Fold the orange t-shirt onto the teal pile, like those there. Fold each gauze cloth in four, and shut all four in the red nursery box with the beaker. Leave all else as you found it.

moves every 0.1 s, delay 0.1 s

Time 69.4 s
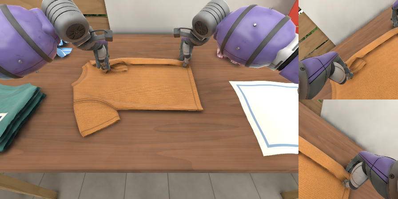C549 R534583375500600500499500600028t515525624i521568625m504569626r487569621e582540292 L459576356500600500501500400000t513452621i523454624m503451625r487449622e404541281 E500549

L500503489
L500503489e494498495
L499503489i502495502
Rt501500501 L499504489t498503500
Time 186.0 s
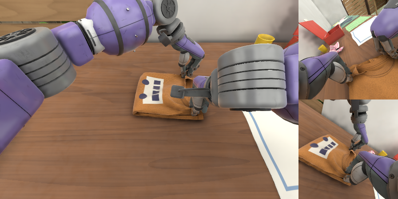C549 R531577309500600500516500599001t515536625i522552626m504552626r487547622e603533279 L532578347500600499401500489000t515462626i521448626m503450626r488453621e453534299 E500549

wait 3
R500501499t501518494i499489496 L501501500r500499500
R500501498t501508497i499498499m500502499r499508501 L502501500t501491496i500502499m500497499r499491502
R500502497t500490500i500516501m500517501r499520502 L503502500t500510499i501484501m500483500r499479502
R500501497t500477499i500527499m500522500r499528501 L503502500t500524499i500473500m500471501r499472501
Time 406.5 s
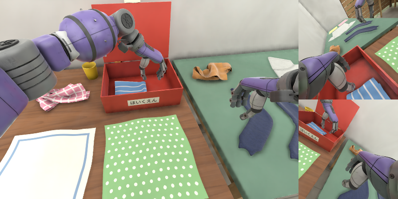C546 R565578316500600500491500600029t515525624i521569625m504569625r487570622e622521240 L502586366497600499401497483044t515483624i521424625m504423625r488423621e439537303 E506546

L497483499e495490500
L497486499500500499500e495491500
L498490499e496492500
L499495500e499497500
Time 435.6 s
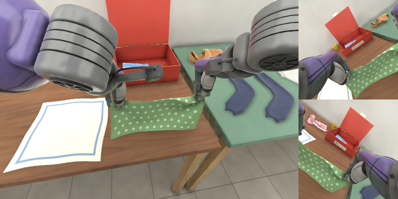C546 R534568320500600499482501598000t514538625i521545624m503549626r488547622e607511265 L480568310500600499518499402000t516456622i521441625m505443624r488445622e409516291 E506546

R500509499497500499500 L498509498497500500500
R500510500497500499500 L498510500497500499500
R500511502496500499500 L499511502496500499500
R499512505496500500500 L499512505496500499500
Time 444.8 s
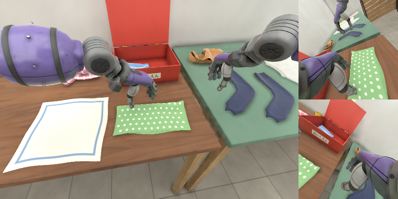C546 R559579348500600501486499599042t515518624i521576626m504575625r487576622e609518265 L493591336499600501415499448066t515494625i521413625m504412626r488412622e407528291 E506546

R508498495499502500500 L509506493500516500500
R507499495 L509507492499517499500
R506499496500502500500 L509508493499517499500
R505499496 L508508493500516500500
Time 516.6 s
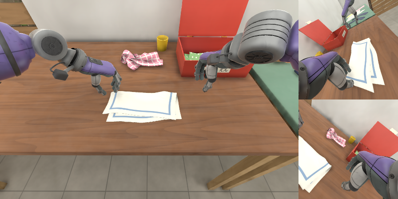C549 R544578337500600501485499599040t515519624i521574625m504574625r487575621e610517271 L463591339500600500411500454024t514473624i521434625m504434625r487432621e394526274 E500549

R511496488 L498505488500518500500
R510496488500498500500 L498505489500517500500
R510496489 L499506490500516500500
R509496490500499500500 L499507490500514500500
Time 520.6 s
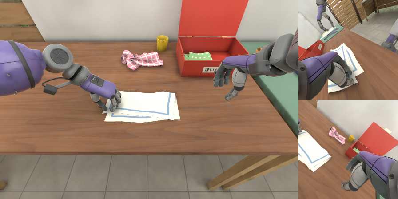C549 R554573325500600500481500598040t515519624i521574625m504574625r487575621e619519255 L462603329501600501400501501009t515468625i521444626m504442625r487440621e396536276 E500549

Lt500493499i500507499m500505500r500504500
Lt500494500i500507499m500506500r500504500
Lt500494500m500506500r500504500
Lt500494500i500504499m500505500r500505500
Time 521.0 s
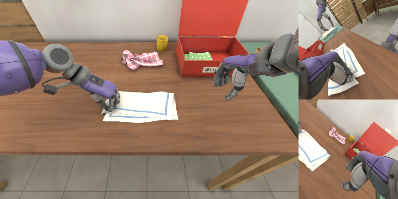C549 R554573325500600500481500598040t515519624i521574625m504574625r487575621e620519255 L462603329501600501400501501000t515462625i521450626m504448626r487445621e396536276 E500549

Lt500492499m500500499r500505500
Li500501500m500502500r500505500
Lt501491497i499505498m501503499r501504500
L499504500499500500500t501488495i499508497m501505498
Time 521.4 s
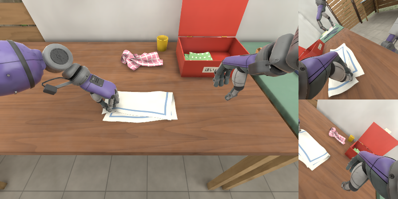C549 R554573325500600500481500598040t515519624i521574625m504574625r487575621e620519255 L462603329500600501400500501000t515459626i521451625m504450625r487450621e396536276 E500549

Lt502484493i499509496m501505497
Lt503484494
L500503500m500503499
hold
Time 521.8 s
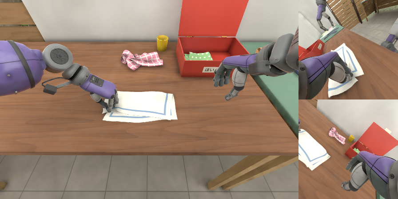C549 R554573325500600500481500598040t515519624i521574625m504574625r487575621e620519255 L462603329500600500400500501000t514457624i522452625m504452624r488453621e396536276 E500549

hold
hold
Lt503486495
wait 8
L500502500
L500501500
L500500500
L500499500
L500498500
L500496500
L500495500
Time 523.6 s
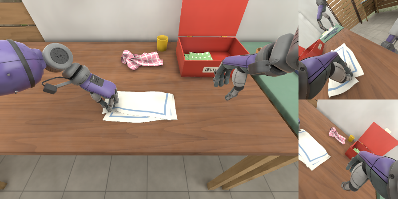C549 R554573325500600500481500598040t515519624i521574625m504574625r487575621e620519255 L462602329500600500400500501000t514457624i522452625m504452625r488453621e396535276 E500549

L500495499
L500495499
L500496499
L500497500t502495498i499501499m500499499r500496500
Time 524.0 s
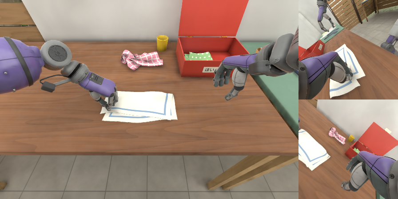C549 R554573325500600500481500598040t515519624i521574625m504574625r487575621e620519255 L462600329500600500400500501000t514457624i522452625m504452625r488453621e395535275 E500549

hold
hold
Lt502495499
Lt501496499i500502499
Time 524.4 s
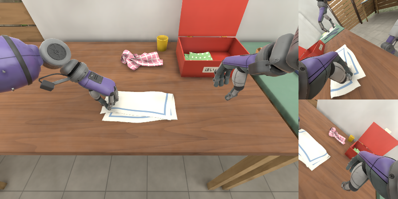C549 R554573325500600500481500598040t515519624i521574625m504574625r487575621e620519255 L462599329500600500400500501000t514457624i522449625m504450625r488450621e395534275 E500549

Li500502500
L500500499500500499500t501501500i500498501m500496501r499496501
L499500498500499498500t501511500i501489501m500490501r499491500
L497500498500499496500t501516500i500489499m500488500r500486500
L497500498500499494500t501515500i500483501m500486500r501491499
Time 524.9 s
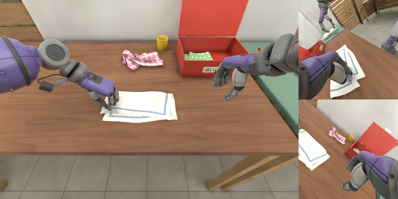C549 R554573325500600500481500598040t515519624i521574625m504574625r487575621e620519255 L462599328502600500400502501003t514462624i522444626m504444625r487443622e395535275 E500549

L497500498500499494500t500509500i499491499m500491500r500492500
L497500498500498495500r500496500
L497500497500499496500t500501500i499501499
L498500498500499496500
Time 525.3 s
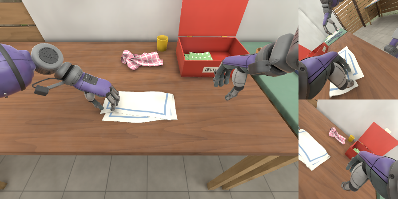C549 R554573325500600500481500598040t515519624i521574625m504574625r487575621e620519255 L461599327510600500401510499025t515473624i521433625m504433625r488433621e392537272 E500549

L498500498500499497500
L499501499500499498500
L500500499500500499500
L500501500
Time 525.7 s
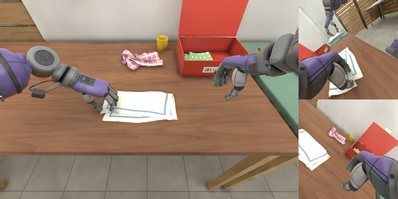C549 R554573325500600500481500598040t515519624i521574625m504574625r487575621e620519255 L460600327514599500401514498025t515474624i521434625m504433625r488433621e391538270 E500549

L500502500
L500503500
L500503499e501498502
L500504499
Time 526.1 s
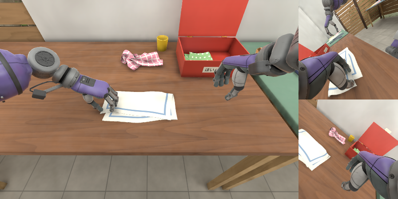C549 R554573325500600500481500598040t515519624i521574625m504574625r487575621e620519255 L460600327514599500401514498025t515474624i521434625m504433625r488433621e391538270 E500549

L500504500
L500505500
L500504500
hold
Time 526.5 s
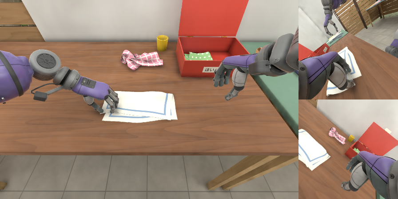C549 R554573325500600500481500598040t515519624i521574625m504574625r487575621e620519255 L460602326514599500401514498025t515474624i521434625m504433625r488433621e391538270 E500549

L500502500
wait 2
L500502499
L500502498t500500501
L500502496
L501502494
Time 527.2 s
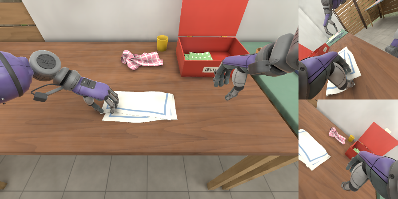C549 R554573325500600500481500598040t515519624i521574625m504574625r487575621e620519255 L460602326514599501401514498025t514473624i521434625m504433625r488433621e391538270 E500549

L501502494t502500500
L500502494
L500502494
L500502493
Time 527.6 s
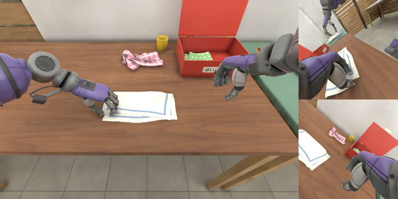C549 R554573325500600500481500598040t515519624i521574625m504574625r487575621e620519255 L460602324514599501401514498023t514472624i521434625m504433625r488433621e390538269 E500549

L500502493t502502500
L500502494
L500502494
L500501493t502503501
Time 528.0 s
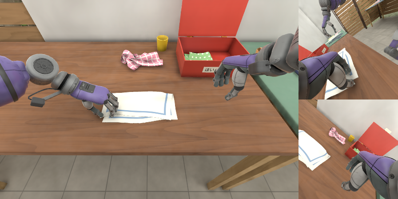C549 R554573325500600500481500598040t515519624i521574625m504574625r487575621e620519255 L461602322514599501401514498024t515472624i521434625m504433625r488433621e389538267 E500549

L500501493
L500502494
L500502495
L500502496t501502500
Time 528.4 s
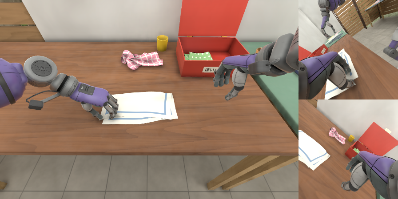C549 R554573325500600500481500598040t515519624i521574625m504574625r487575621e620519255 L461602320514599501401514498025t516473624i521434625m504433625r488433621e388538266 E500549

hold
Lt500502500
hold
Lt500501501
R499501500
R494502500
R488504500e494493510
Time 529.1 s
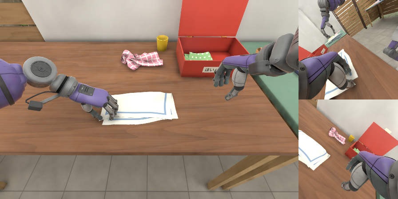C549 R554573325500600500481500598040t515519624i521574625m504574625r487575621e620519255 L461602319514599501401514498025t515474624i521434625m504433625r488433621e388538265 E500549

R480506500501501500500e490492517
R473508500501502500500e488496523 Lt500501500
R470509499501502500500e485496526
R469510499501502500500e482497528
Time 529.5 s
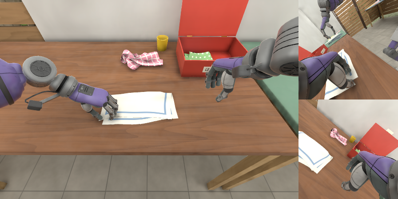C549 R548575325500600501482499598040t515519624i521574625m504574625r487575621e616517261 L461602319514599501401514498025t515473625i521434625m504433625r488433621e388537265 E500549

R471509499501502500500
R471509499501502501500
R471509499501502501500
R472509499501502500500
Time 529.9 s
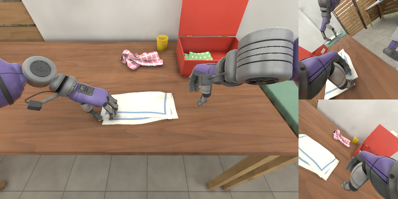C549 R536579324500600502485498599040t515519624i521574625m504574625r487575621e608516273 L461602319514599501401514498025t515473625i521434625m504433625r488433621e388537265 E500549

R472509500502501500500
R473510500502501500500
R473510499501502500500e476502522 L500502499t500501500
R473510499501502500500e473501522
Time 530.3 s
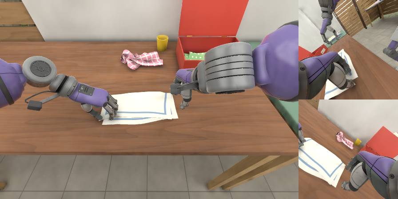C549 R523583324500600504487496599040t515519624i521574625m504574625r487575621e599517282 L461602319514599501401514498025t515473625i521434625m504433625r488433621e388537265 E500549

R473510500502502500500
R472510499502502500500
R471510500502503501500 Lt501501500
R469511499502503501500
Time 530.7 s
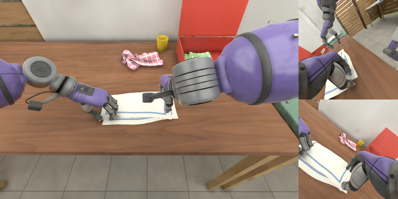C549 R511587323500600507490494599040t515519624i521574625m504574625r487575621e587519291 L461602319514599501401514498025t515473624i521434625m504433625r488433621e388538265 E500549

R469511499502503500500
R470510499502502500500
R472511499502502500500
R474511500502502500500
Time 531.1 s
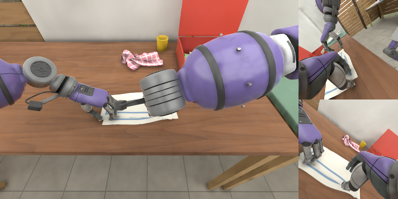C549 R499592323500600509495491599040t515519624i521574625m504574625r487575621e573524297 L461602319514599501401514498025t515473624i521434625m504433625r488433621e388538265 E500549

R477510500502502500500
R481509500502502500500
R487508499
R493508500
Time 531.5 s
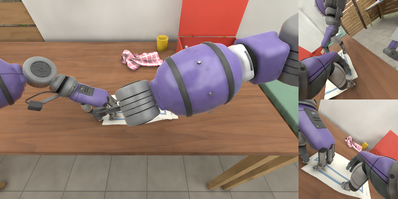C549 R489596323500599512498488599040t515519624i521574625m504574625r487575621e561528300 L461602319514599501401514498025t515473624i521434625m504433625r488433621e388538265 E500549

R497507500
R499507500
R500506500 Lt501501501
R501505500
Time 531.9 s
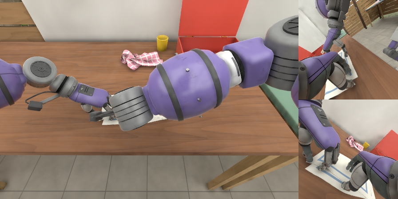C549 R487599322500599512498488599040t515519624i521574625m504574625r487575621e559530301 L461602319514599501401514498025t515473624i521434625m504433625r488433621e388538265 E500549

R500504500
R500504500
R500505500
R500504500
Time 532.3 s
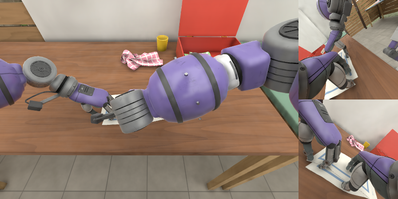C549 R487601323500599512498488599040t515519624i521574625m504574625r487575621e559531301 L461602319514599501401514498025t515473625i521434625m504433625r488433621e388538265 E500549

R500503500 Lt501501500
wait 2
L500502499
L500502498
L500502496
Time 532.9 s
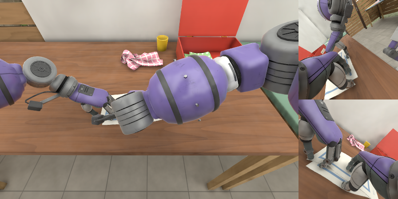C549 R487602322500599512498488599040t515519624i521574625m504574625r487575621e559532301 L461602319514599501401514498025t515473624i521434625m504433625r488433621e388538265 E500549

L500502495
L500502495
L500502495
L500502495
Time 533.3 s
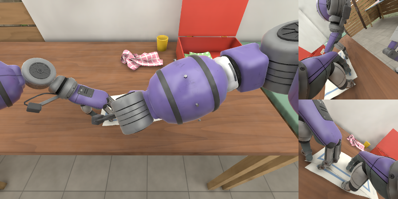C549 R487602322500599512498488599040t515519624i521574625m504574625r487575621e559532301 L461602317514599501401514498025t515473624i521434625m504433625r488433621e387538264 E500549

Rt501500501 L500502494
L500502495
L500502495
Rt501500500 L500502495
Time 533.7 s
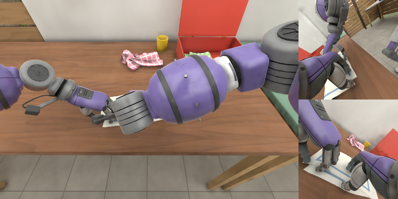C549 R487602322500599512498488599039t515520625i521574625m504574625r487575621e559532301 L461602316514599501401514498025t515473624i521434625m504433625r488433621e386537263 E500549

L500502495
L500502496
L499502497t502501500
hold
